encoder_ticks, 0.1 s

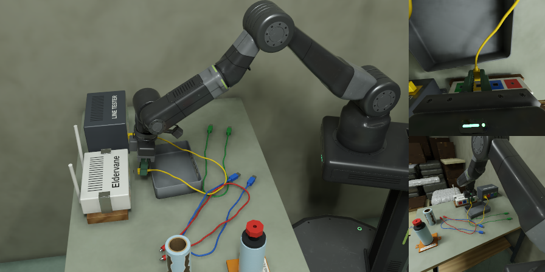R joints -28 61 56 -2 54 10, 699 255 60, 14 4 -99, -32 95 0, 14. Torso joints 480. Base. Camera 345 1195 939, 14 -78 -61, -98 -18 0
1733,2745,2689,2027,2662,2161,14,480,0,0,2048

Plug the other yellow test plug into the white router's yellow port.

1733,2754,2673,2028,2670,2155,0,481,0,0,2048
